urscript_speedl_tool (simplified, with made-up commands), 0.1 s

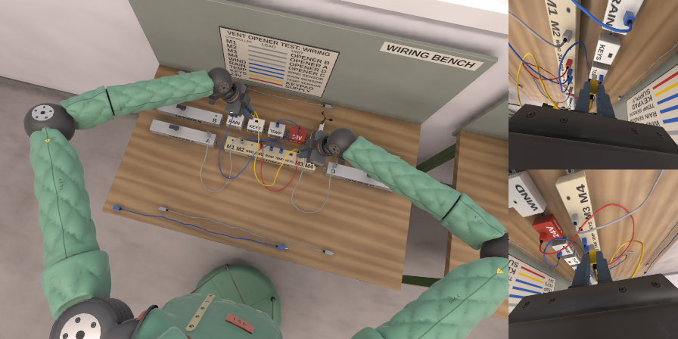R 169 1095 377, -47 87 13, -24 2 -97, 13. L -19 1098 535, 48 87 -14, 26 2 97, 13. Base. Camera 1265, 0 96 28, 100 0 0

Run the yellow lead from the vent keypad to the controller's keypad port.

right: speedl(in_tool([0.025, -0.073, 0.133, -0.01, -0.19, 0.02]), a=5)
right: rq_move(255)
left: speedl(in_tool([0.054, 0.084, 0.108, 0.00, -0.20, -0.02]), a=5)
left: rq_move(255)
set_base([0.000, 0.000, 0.00])
